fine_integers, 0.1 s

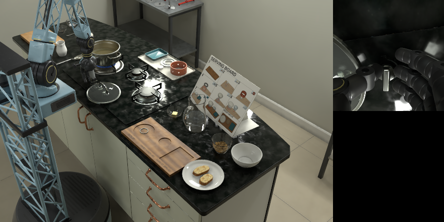R 458 177 35, 1 1 -100, 29 96 1, 17, tips 0 -22 175, 30 19 178, 0 19 178, -30 19 178. Base. Camera -680 -1660 1367, 56 57 -60, 71 -70 0
45773,17707,3545,4552,30985,140,1730,0,-2162,17549,3034,1899,17818,0,1898,17817,-3034,1898,17817,0,0,0

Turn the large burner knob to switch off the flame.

45835,17763,3514,5899,30754,131,917,0,-1851,17549,3034,1399,17818,0,1398,17817,-3034,1398,17817,0,0,-1
